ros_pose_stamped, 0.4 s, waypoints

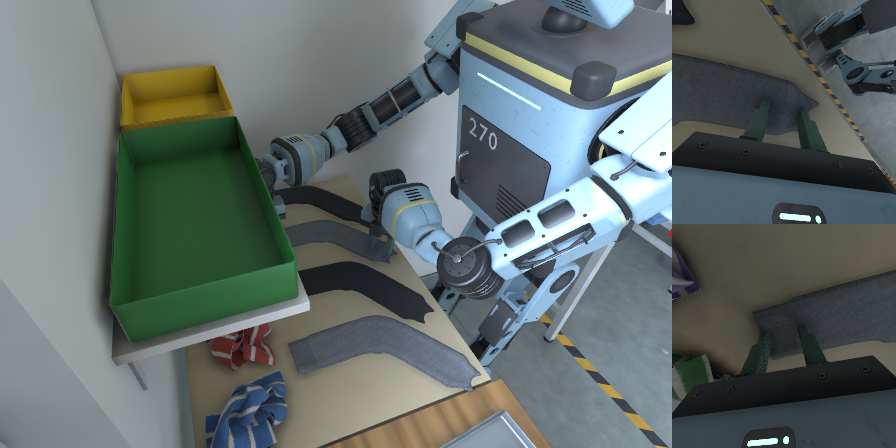R 539 -277 797, 0 1 -100, -100 1 0, 40. L 259 -136 794, 0 0 -100, -57 82 0, 38. Base. Camera 669 553 1553, -29 -71 -65, -93 36 1
right_pose: {position: {x: 0.5390, y: -0.2772, z: 0.7968}, orientation: {x: -0.704, y: 0.710, z: 0.006, w: 0.003}}
right_gripper: {position: 0.0396}
left_pose: {position: {x: 0.2588, y: -0.1362, z: 0.7944}, orientation: {x: 0.300, y: -0.954, z: 0.000, w: 0.002}}
left_gripper: {position: 0.0379}
base: {forward: 0.0000, left: 0.0000, turn_left: 0.000}

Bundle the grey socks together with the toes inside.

right_pose: {position: {x: 0.5391, y: -0.2771, z: 0.7929}, orientation: {x: -0.704, y: 0.710, z: 0.006, w: 0.003}}
left_pose: {position: {x: 0.2590, y: -0.1353, z: 0.7923}, orientation: {x: 0.301, y: -0.954, z: -0.003, w: 0.002}}
left_gripper: {position: 0.0378}
base: {forward: 0.0001, left: 0.0000, turn_left: 0.000}
